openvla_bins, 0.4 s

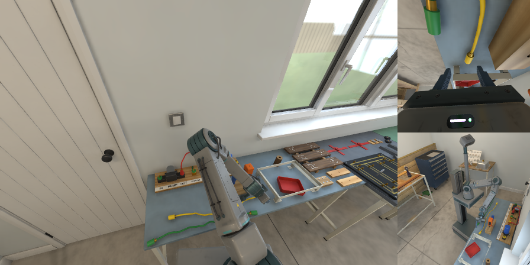R 379 370 804, 55 51 66, -38 -55 75, 62. Base. Camera 844, 0 -81 -59

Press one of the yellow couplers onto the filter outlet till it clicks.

134 138 147 128 128 128 144 128 128 128
